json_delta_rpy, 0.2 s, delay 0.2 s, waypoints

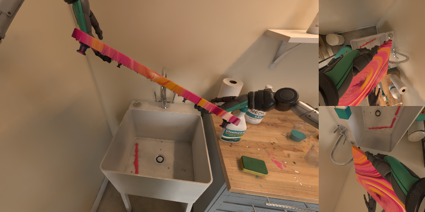R 530 -190 389, 61 74 26, -4 36 -93, 15, tips 69 88 87, 30 114 118, 5 121 125, -19 114 119, -43 97 103. L 576 145 568, 40 -75 -53, -1 -58 82, 16, tips 69 -87 87, 30 -114 118, 6 -121 125, -19 -115 119, -42 -97 103. Base. Head 0 38. Camera 88 0 665, 79 0 -62, 0 -100 0

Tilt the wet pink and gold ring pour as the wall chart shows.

{"right": {"position": {"x": -1.1, "y": 0.1, "z": 0.9}, "rotation": {"roll": -0.4, "pitch": -0.5, "yaw": -0.1}, "grip": 0.14, "thumb": {"thumb_x": 0.1, "thumb_y": -0.3, "thumb_z": 0.1}, "index": {"index_x": -0.1, "index_y": -0.6, "index_z": 0.1}, "middle": {"middle_x": -0.3, "middle_y": -3.3, "middle_z": 0.8}, "little": {"little_x": 0.3, "little_y": -0.7, "little_z": 1.2}}, "left": {"position": {"x": -0.1, "y": 0.7, "z": -0.1}, "rotation": {"roll": 0.2, "pitch": 0.1, "yaw": 0.0}, "grip": 0.15, "thumb": {"thumb_x": -0.1, "thumb_y": 0.0, "thumb_z": 0.1}, "index": {"index_x": -0.5, "index_y": 0.8, "index_z": -0.5}, "middle": {"middle_x": -0.3, "middle_y": 1.0, "middle_z": 1.0}, "ring": {"ring_x": -0.6, "ring_y": -1.0, "ring_z": -0.1}, "little": {"little_x": -0.7, "little_y": -0.5, "little_z": 0.1}}, "base": {"forward": -0.9, "left": -0.5, "turn_left": 0.0}, "head": {"pan": -0.5, "tilt": 0.0}}
